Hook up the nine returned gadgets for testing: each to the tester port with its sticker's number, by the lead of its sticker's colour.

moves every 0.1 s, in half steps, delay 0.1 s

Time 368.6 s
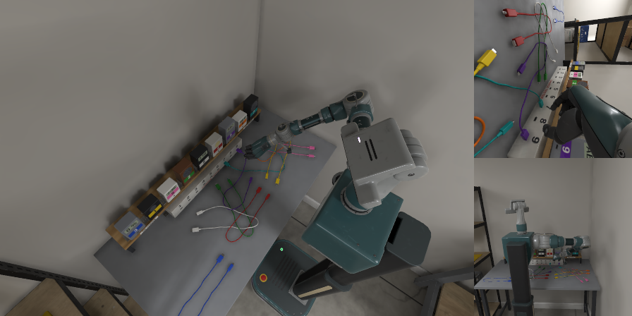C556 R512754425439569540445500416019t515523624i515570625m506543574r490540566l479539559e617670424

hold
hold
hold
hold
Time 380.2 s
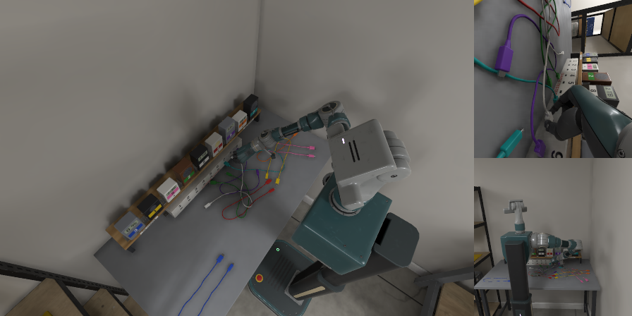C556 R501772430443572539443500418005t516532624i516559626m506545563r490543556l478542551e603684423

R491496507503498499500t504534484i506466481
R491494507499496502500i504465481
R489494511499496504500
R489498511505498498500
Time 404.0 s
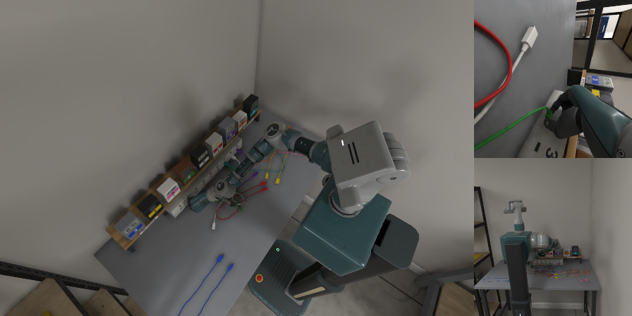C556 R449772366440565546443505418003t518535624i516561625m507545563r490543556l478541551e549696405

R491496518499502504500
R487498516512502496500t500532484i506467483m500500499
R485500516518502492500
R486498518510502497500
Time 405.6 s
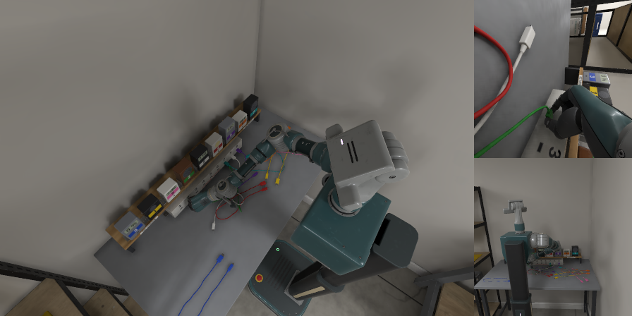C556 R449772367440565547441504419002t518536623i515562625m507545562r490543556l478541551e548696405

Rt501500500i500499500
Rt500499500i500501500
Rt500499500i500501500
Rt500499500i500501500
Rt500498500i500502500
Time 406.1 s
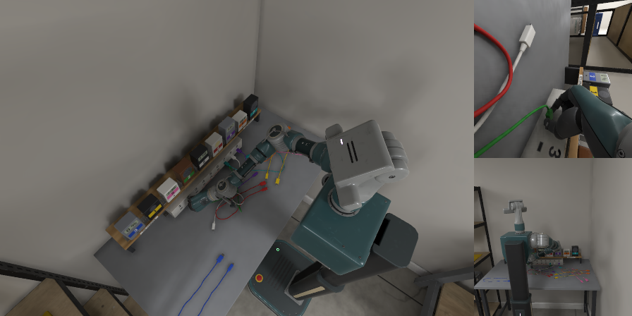C556 R449772367440565547441504419006t518534624i515565626m507545562r490543556l478541551e548696405

Rt498490500i500507499m500499504r500498503l500500502
Ri500508499m500498507r500499503l500499503
Rt498493500i500504500m500498508r500498506l501498506
Ri500499501m500500506r500499504
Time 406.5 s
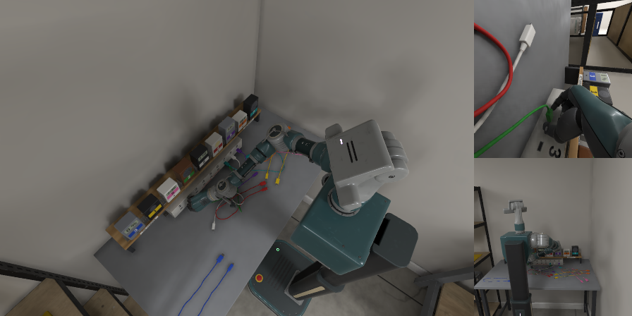C556 R449772367440565547441504420018t516525624i515572625m507543569r490542559l478540554e548696405

R508488490t499499501m500501505l500500503
R521470480r500500502l500500502
R539448466499500502500r500500502l500500502
R564434448499500504500
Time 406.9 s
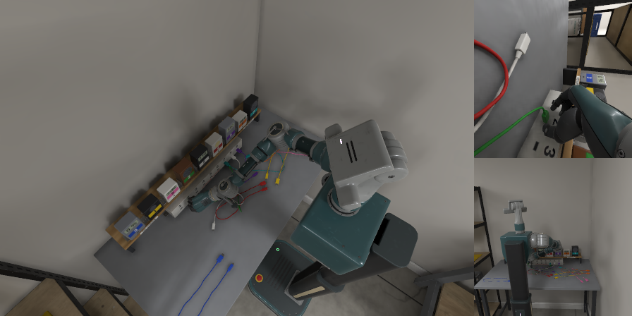C556 R453766363440565547441503419018t516524625i515570626m507543573r490541563l478539558e550693407

R578434439497500503500r500500502e526482526
R576444440497500503500l501500501e522486520
R554462457497500501500
R524484477r500499501
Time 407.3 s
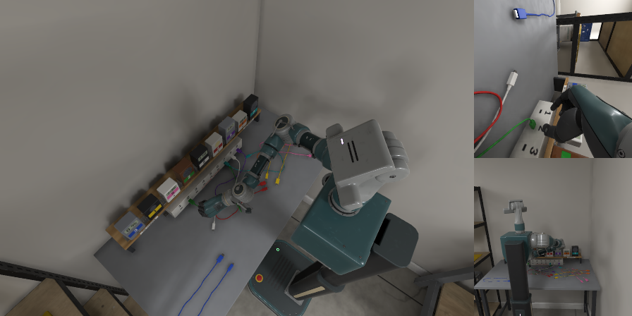C556 R468754352438565545441500419018t516524625i515570626m507543574r490541565l479539559e555691412

hold
hold
R501500498
B500501500
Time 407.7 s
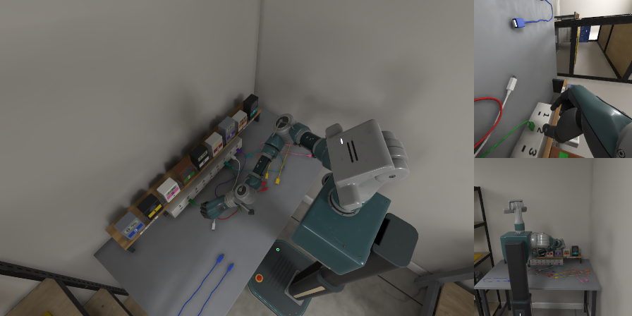C556 R468754351439565545441500419018t516524625i515570626m507543574r490540566l479539560e555690412

B497508500
B492521500
B487536499
B483547499
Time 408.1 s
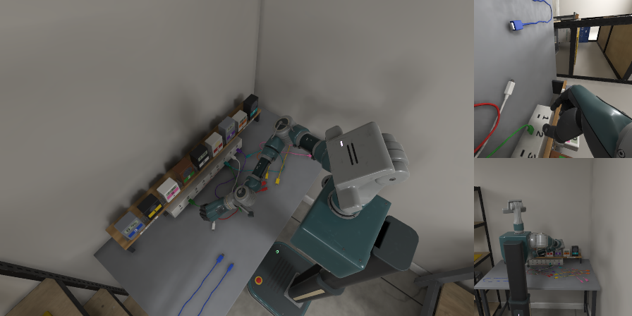C556 R466754345439565545441500419018t516524625i515570626m507543574r490540566l479539560e552691404

B481554498
B481555498
B482550498
B485541499
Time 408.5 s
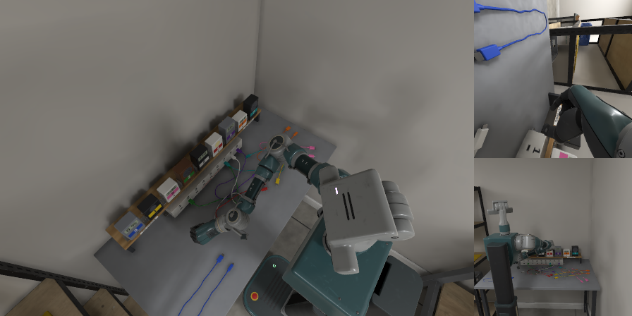C556 R458754321439565546440500420018t516524625i515570626m507543574r490540566l479539560e546690381

R503500503499500502500 B490528500
B495513500
hold
R504498506
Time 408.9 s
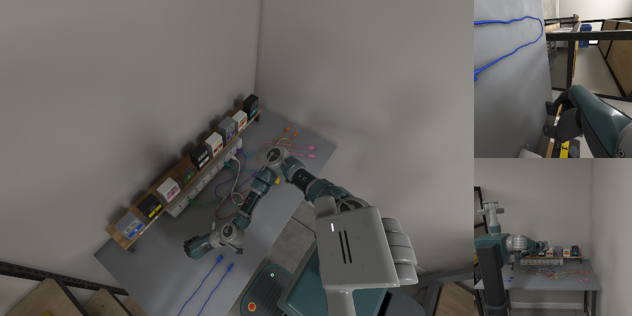C556 R456754313439565546440500420018t516524625i515570626m507543574r490540566l479539560e544691373

hold
hold
hold
hold
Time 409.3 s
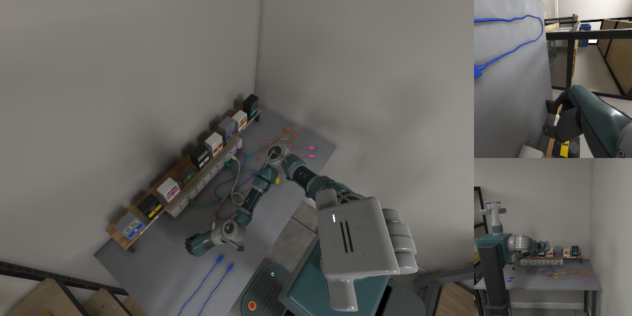C556 R456754314439565545440500420018t516524625i515570626m507543574r490540566l479539560e544691374

hold
hold
hold
hold
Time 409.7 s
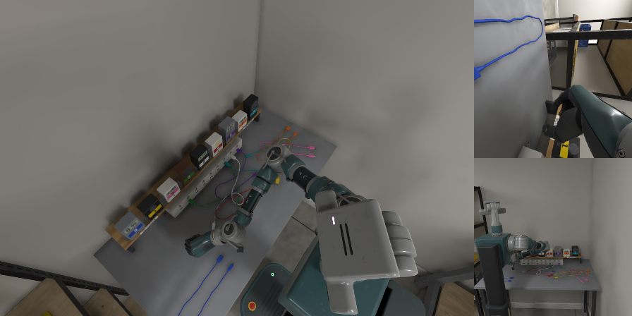C556 R456754314439565545440500420018t516524625i515570626m507543574r490540566l479539560e544691374

R513500510500510500500
R529502524500520500500
R551502546498534499500
R565504563499546497500e553520513
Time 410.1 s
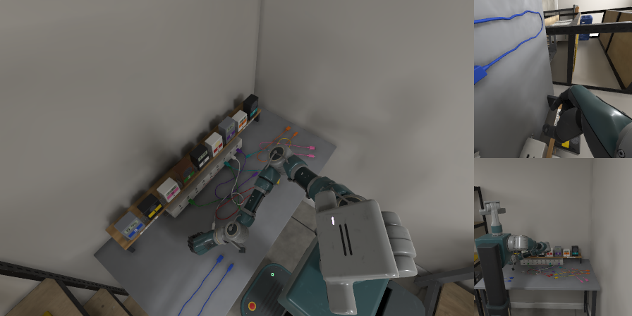C556 R462754320446565553430499429018t516524625i515570626m507543574r490540566l479539560e550694375

R577504576499556497500e558520512
R585506583499560497500e563520510
R588506587496564499500e565520509
R587506589496564499500e562514507
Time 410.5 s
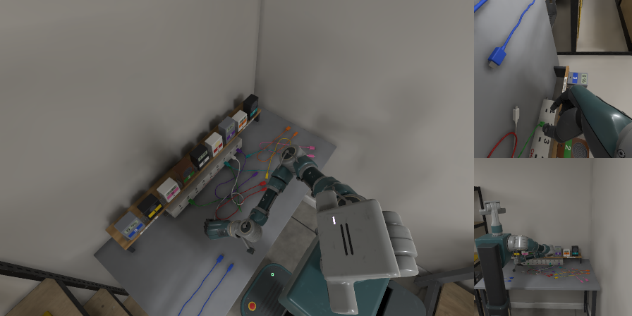C556 R481755338473567569407499464018t516524625i515570626m507543574r490540566l479539560e563698377

R587508589498564499500e558510506
R588510591498564499500e556504505
R588514591498564499500
R588518593498564499500
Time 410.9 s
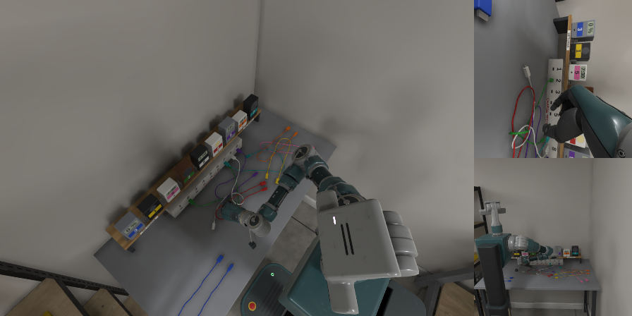C556 R501758358507569572400499510018t516524625i515570626m507543574r490540566l479539560e576699379

R586520592498564499500e552496504
R586522592498562499500e548490504
R585522594498562499500e548488504
R585522594498562499500e546486503
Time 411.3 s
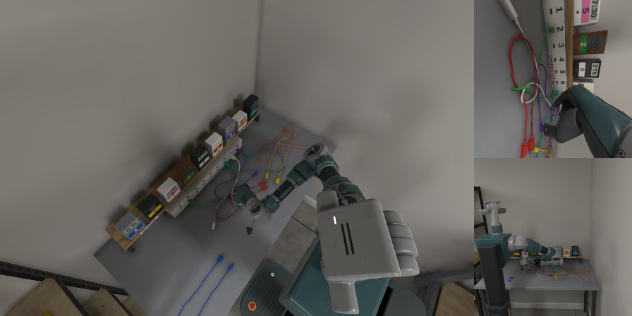C556 R521762378538570560415500553018t516524625i515570626m507543574r490540566l479539560e587698379

R580520586500556500500e540486503
R572516574499548502500e533486503
R554512554499538502500
R533508535500526500500
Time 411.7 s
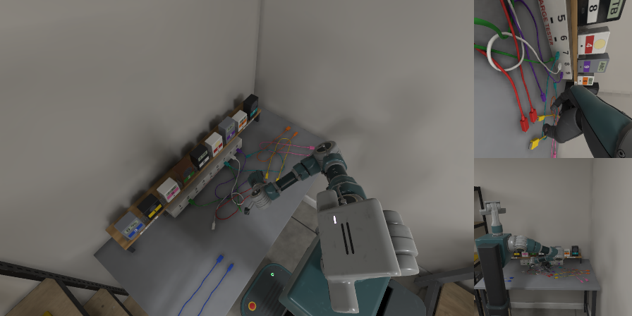C556 R537766393556571542440500580018t516524625i515570626m507543574r490540566l479539560e594695380

R515502517
R505500504
hold
hold
R487504488500508500500t499506500i500493500
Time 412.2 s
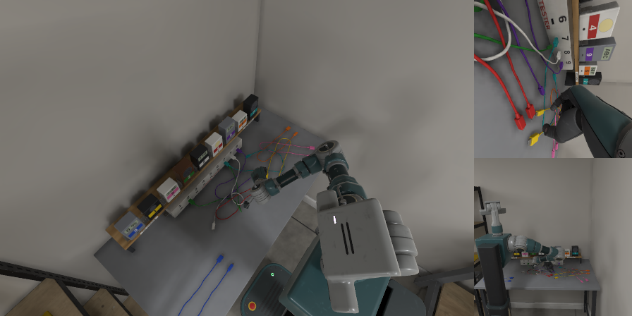C556 R539767396559571539444500583018t516524625i515570626m507543574r490540566l479539560e595695380

R475512481500514500500
R468518478500516500500t499506500i500493500
R469520481500516500500t500502499i500497499
R474524483500514500500t501511497i502488497m500500499r500500499l500500499
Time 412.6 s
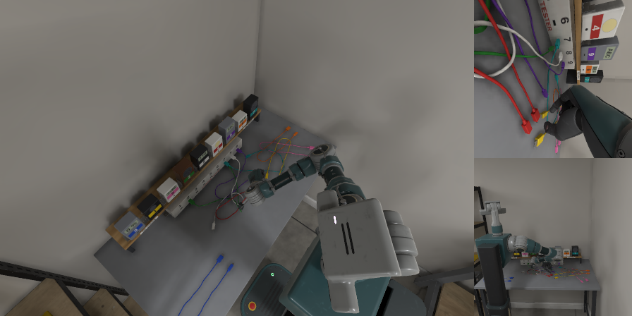C556 R534770392562571533452500588008t515530625i515563626m507544574r490540566l479539560e586701378

R480528486500512500500t500502500i500498500m500500501r499500500l500499500
R487528488500508500500t501507498i501493498m499500500l500500499
R494526493t502516494i503485493m500500497r500501498l500500498
R499516497t500498501i500504501m500500501r500500501l500500501
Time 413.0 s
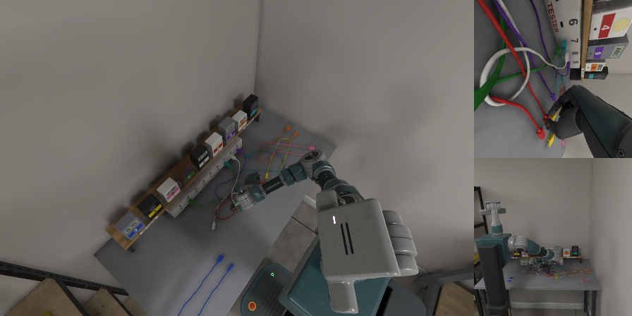C556 R531776390565571529459500591000t516537623i516555624m506544574r490540566l479539559e581706375

Ri498509503l500500501
Ri497511503m500500502
Ri498509502
Ri499507502
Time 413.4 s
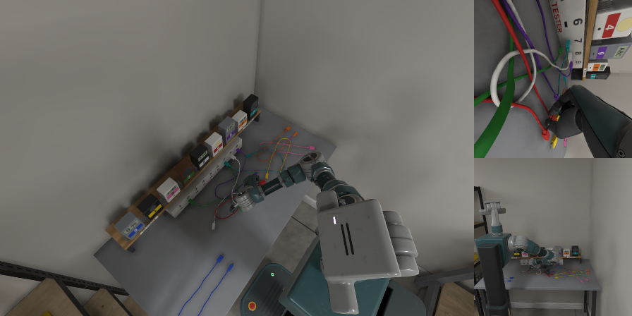C556 R531777390565571529459500591003t515534624i516559625m506544574r490540566l478539560e581706375

Ri499506502
Ri499505501
hold
Rt500495500i499508500
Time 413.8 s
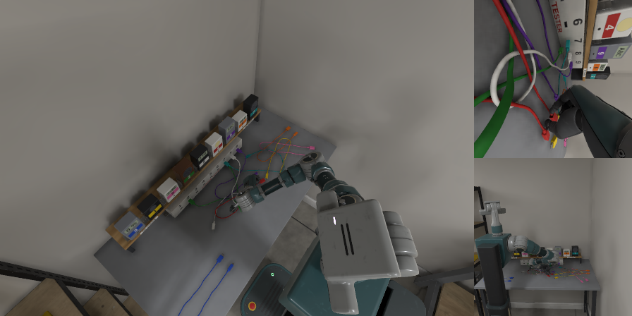C556 R531777390565571529459500591005t515533625i515563626m506544574r490540566l478539560e581706375

Rt500490500i499514500
Ri499514500
Ri500511499
Ri500506499
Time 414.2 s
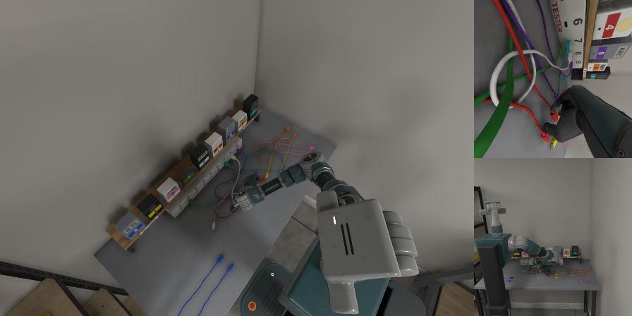C556 R531777390565571529459500591020t515524625i514574626m506544574r490540566l478539560e581706375

Ri500502500
Ri500499500
Ri500498500
R506500500i500497500
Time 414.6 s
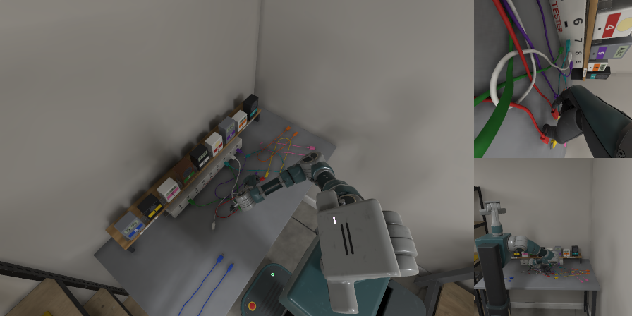C556 R531777390565571529459500591022t515523625i514576625m506543574r490540566l478539560e581706375

R516500504i500497500
R523498507i501496501
R525498508e519486507
R519500506i501497500e512488507
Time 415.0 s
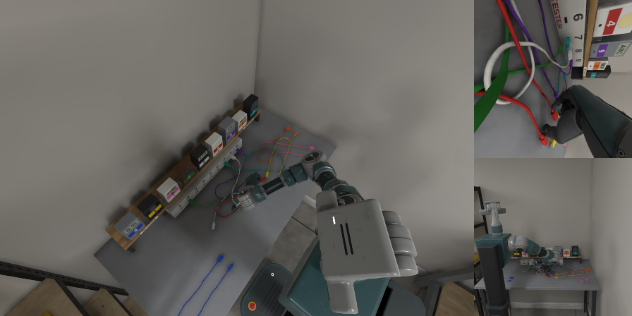C556 R534777391565571529459500591020t515523625i515573625m506543574r490540566l478539560e584704376

Ri500498500
Ri500498500
hold
Ri500499500
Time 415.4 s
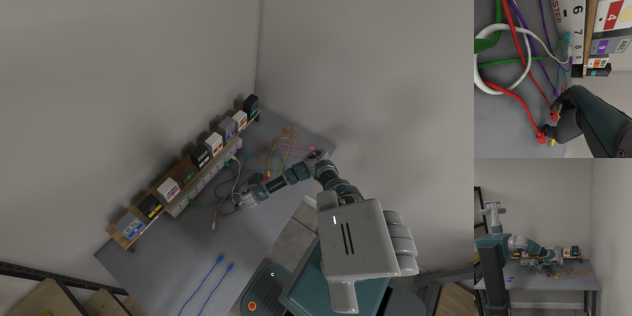C556 R536777392565571529459500591019t515523625i515570626m506543574r490540566l478539560e585704376

R504498501500498500500t500505500i500494500
R506498511500494500500
R507498514500492500500t500505500i500494500
R505498509500494500500t500505500i500494500
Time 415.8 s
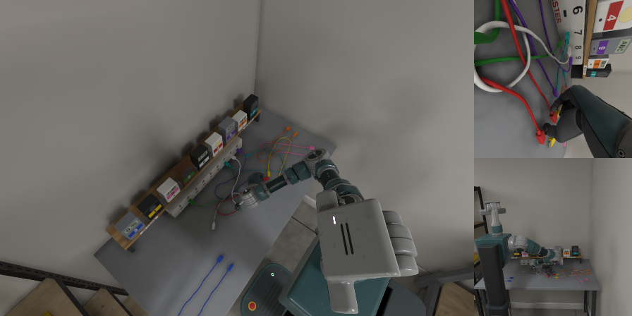C556 R536777394564571531457500590012t515527625i515565626m506543574r490540566l478539560e587702377

R501498503500496500500t500505500i501495500
R500498500t500505500i501494500
Rt500505500i501494500
Rt499505500i500494500
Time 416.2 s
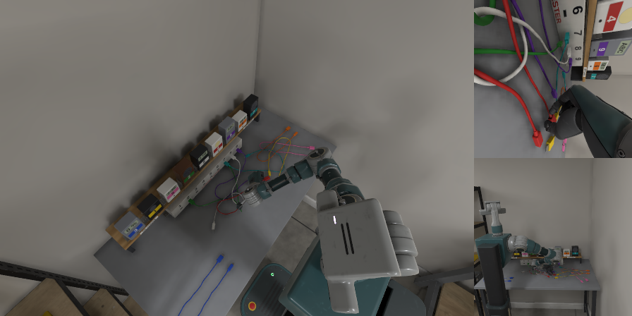C556 R537777395563571532454501589003t515533625i516559626m506543574r490540566l478539560e588702377

Rt500505500i501494500
Rt500505500i501493499
Rt500505500i501493499
Rt500505500i501494498
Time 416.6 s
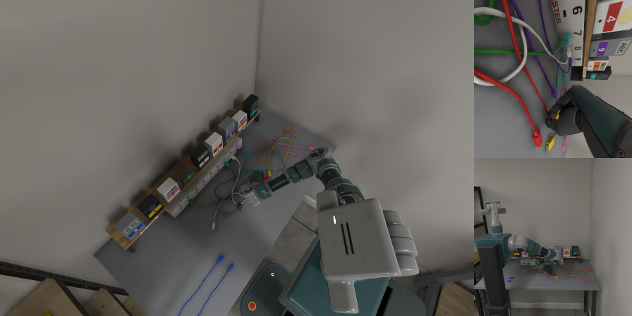C556 R537776395563571532454500589000t515539625i517552626m506543574r490540566l478539560e588702377

Rt500507500
Rt500507499
Rt500507499
hold
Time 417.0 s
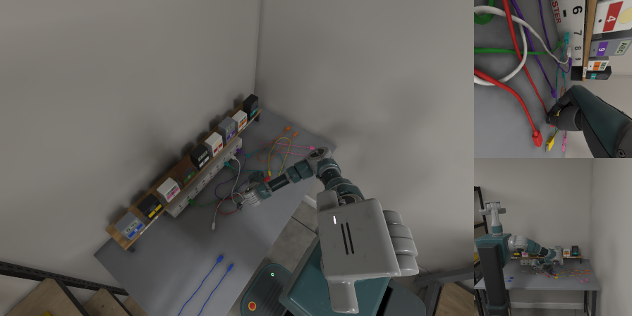C556 R537776395563571532454500589000t515541626i517552626m506543574r490540566l478539560e588702377

R501500498
Rt501507498i500499499
Rt501508498i500497499r500500499
Rt500501499i499502500
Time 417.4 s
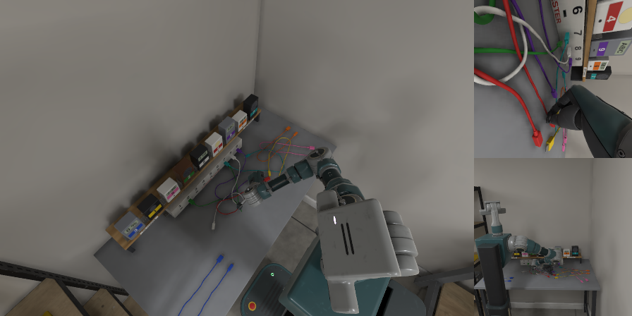C556 R537777395563571532454501589000t515543626i516554626m506544574r490540566l478539560e588702377

Rt500488500i499510500
R501500498t500481499i499515499
Rt500482499i499516499
Ri499513499
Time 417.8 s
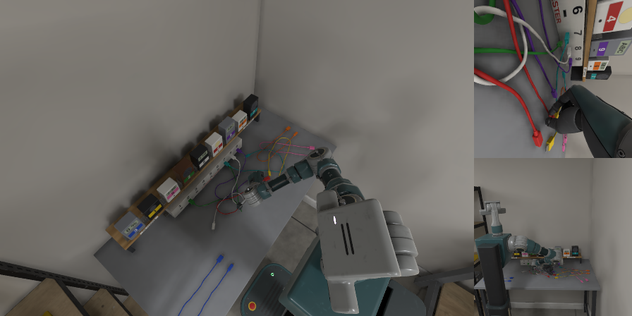C556 R537777395563571532454501589008t515530625i516564625m506544574r490540566l478539559e588702377

Ri499509500
Ri499506500
Ri500499501
Ri500496501
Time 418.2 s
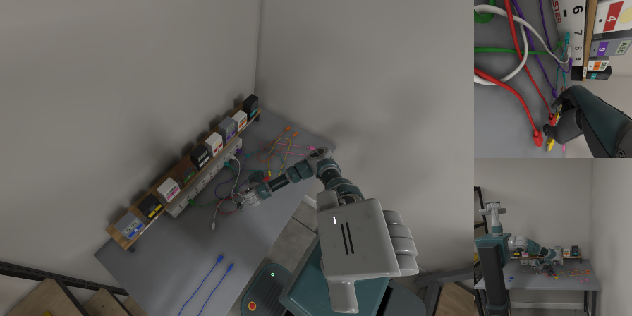C556 R537777395563571532454501589021t515523624i515575625m506544574r490540566l478539559e588702377

R499494497
R501474498
R501452498502500501500
R501444498
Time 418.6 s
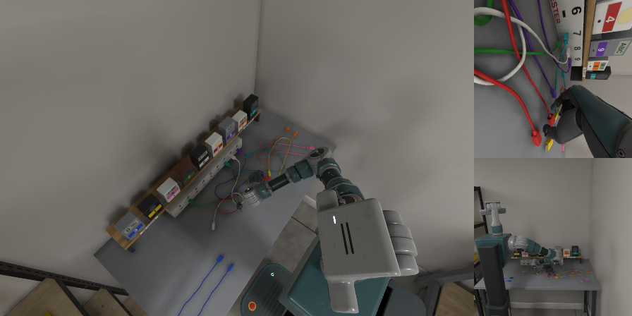C556 R537773395563571532454500589019t515523624i515571626m506543574r490540566l478539559e589700378

R500452496
R501472496
hold
hold
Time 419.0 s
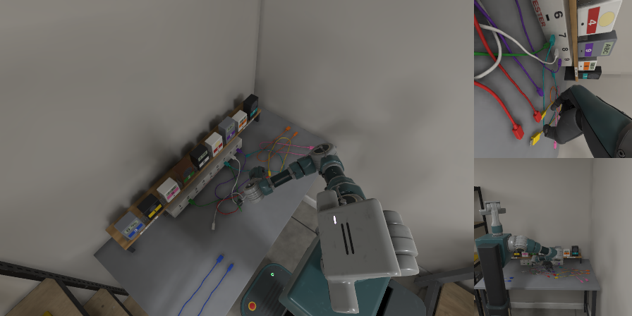C556 R537765395563571532454500589019t515523624i515571626m506543574r490540566l478539559e590697379

R500502500i500498500
R499512504500506500500t500505500i500493500
R496526509500510500500
R496534509501510498500t500505500i500493500
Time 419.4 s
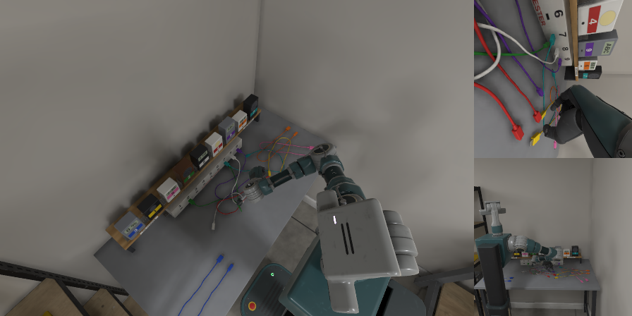C556 R537767396564571531457500590015t515525624i515567626m506543574r490540566l478539559e589699379

R498536506501508498500t500505500i500495500
R499534502t500505500
R500526500t500501500i500497499e491506496
R501516498t500502500i500499500
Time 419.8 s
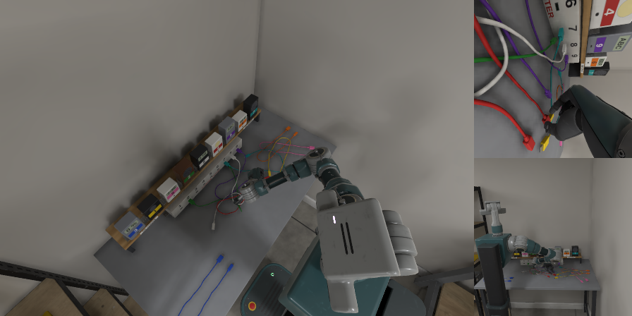C556 R536775397566570528461500592006t515531624i515561626m506543574r490540566l478539559e586702377

hold
Rt500502500i500501500
hold
Rt500499500i500502500
Rt500493500i499508500
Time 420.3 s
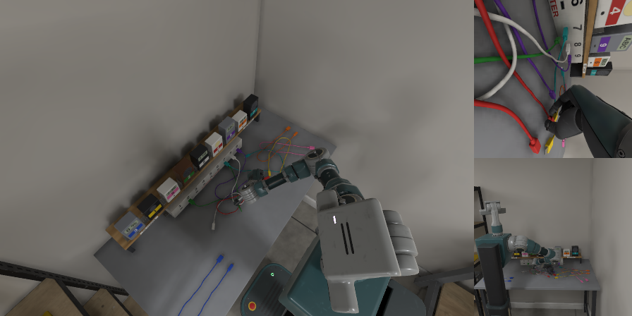C556 R536776397566570528461500592004t515533625i516561626m506544574r490540566l478539559e586702377

Rt500491500i499509500
hold
hold
hold
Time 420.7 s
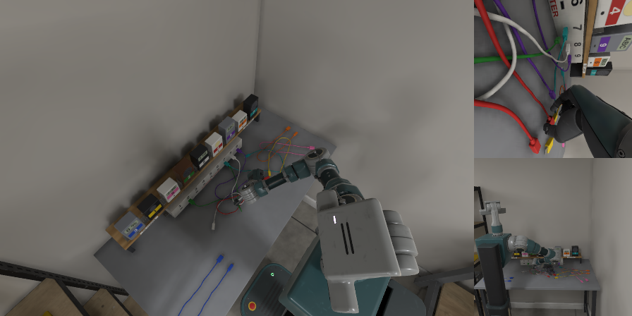C556 R536776397566570528461500592017t515524624i515569626m506544574r490540566l478539559e586702377

Ri500501500
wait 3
R501498496
R512498503
R523498507
R527498509
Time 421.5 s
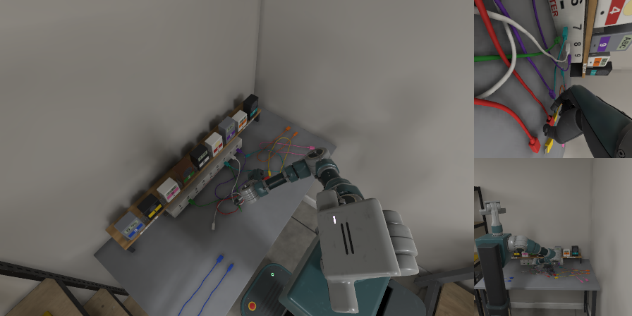C556 R538776398566570528461500592018t515523624i515570626m506544574r490540566l478539559e588701377

R523498507
R514498503
hold
hold
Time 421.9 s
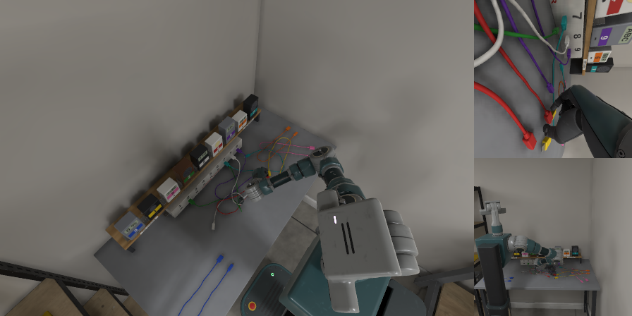C556 R542776400566570528461500592018t515523624i515570626m506544574r490540566l478539559e590700378

Rt500503500i500496500
R501502498t500506500i500494500
R503504499499500502500i500494500
R501506496t500505500i500494500
R501506496t500504500i501494500
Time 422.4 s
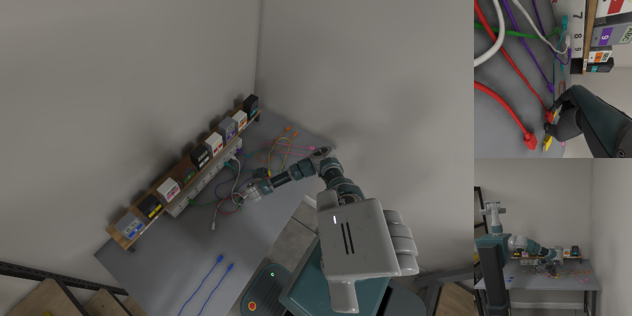C556 R542777400565571528461500592010t515529625i515565626m506544574r490540566l478539559e591700377

Rt500504500i501493500
Rt501505500i501493500
Rt501504499i501494498
Rt501510497i502488496m500500498r500501498l501500498
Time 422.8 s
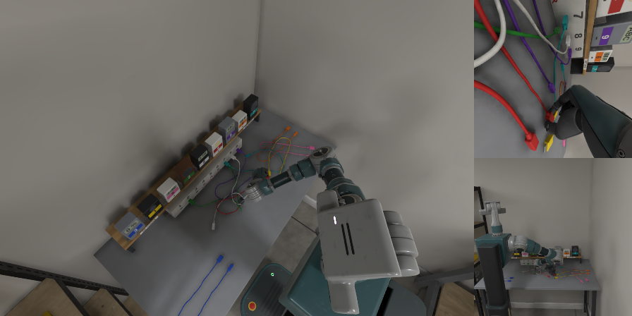C556 R542777400565571528461500592006t514531625i515561627m506544574r490540566l478539559e591701377

Rt502517494i503482492m500500497r500500497
Rt502518494i503480492m500500497l501500497
Rt502518494i504479492m500500497r500500497
Rm500500497r500500497l501500498
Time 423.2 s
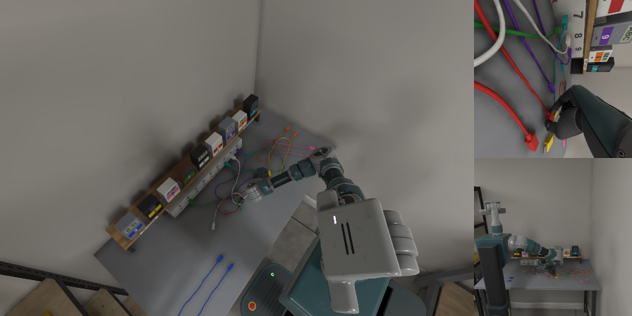C556 R542777400565571528461500592004t514533624i515560626m507544571r490540563l479539557e591701377

Rm500500497l501500498
Rm500500497r500500497l500500498
R500504496
R499496497500500500500t503520493i503477491m500500497r500501497l500500498
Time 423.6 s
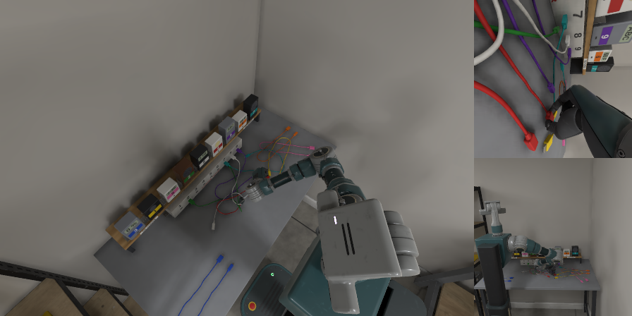C556 R542777400565571528461499592004t514533624i517560626m507544567r490540560l479539554e591701377

R500482496t503522492i503476490m500500497l500501498
R498464495498496499500i503476490m500500497r500501498
R480450490498482499500t503516495i501482493m500501498l500501499
R462448483500466500500t505510497i498488496m500501498r500501499l500501499
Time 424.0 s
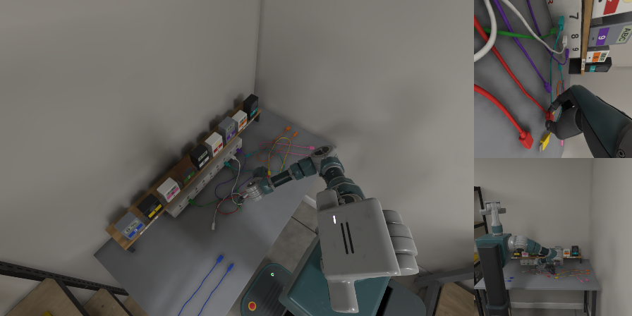C556 R541772400564571529459500591003t512533624i519559626m507544564r490541557l478540552e592698379

R443458475502448501500
R429470472502434501500r500501499l500501499
R424480470500428500500t503513497r499501499e504476510
R423486471500428500500t502515496i502485495r499502499e506474511
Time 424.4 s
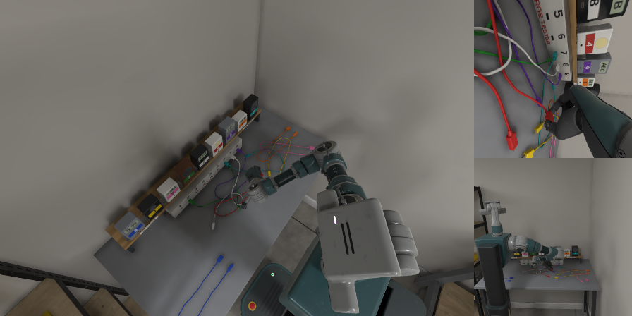C556 R527764396547571552426500567005t516532624i516560626m507545562r490542556l478541551e593694381

R423490471500428500500t502517494i503482493e509476510
R425492472499428502500t502519493i503480492e512476509
R426492475499428502500t502521492i503478491e512474509
R425496477499428502500t503524491i504476490e508476507
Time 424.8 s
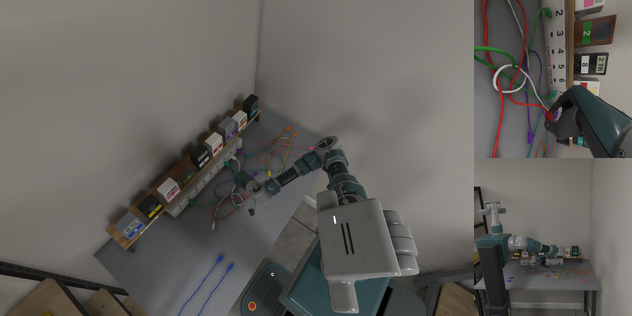C556 R510762391515571569402500521005t515532624i516559626m507545562r489543556l478542551e594689383

R425500477499426502500e501478507
R425504477500426500500e494480509
R425506479502428501500e479484509
R424506480499428502500e463480511
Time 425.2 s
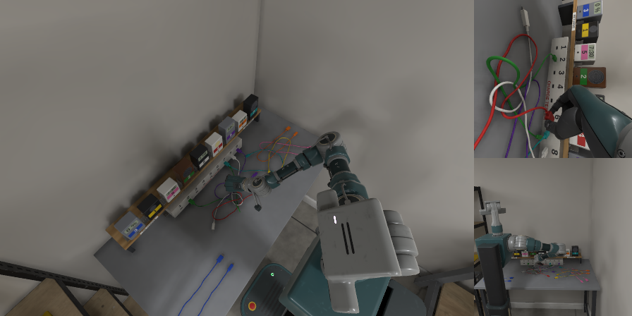C556 R492763387478571567405501468005t515532624i516559626m507545562r489543556l478542551e592685384

R428504482499432502500
R435504485500438500500
R449504486500452500500
R465500490498468499500
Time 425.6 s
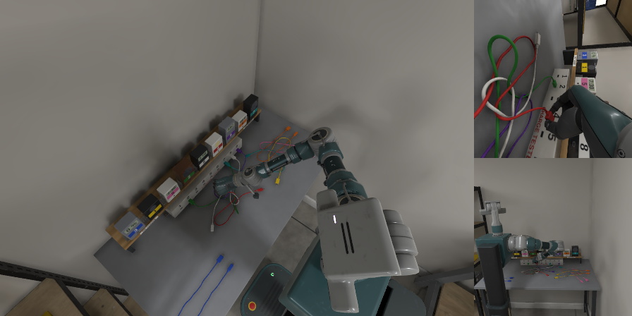C556 R476764383450571549430500428005t515532624i516559626m507545562r489543556l478542551e581681386

R485500494498484499500
Rt503520493i504480492
Rt501513496i502486495
Rt501511497i501489496
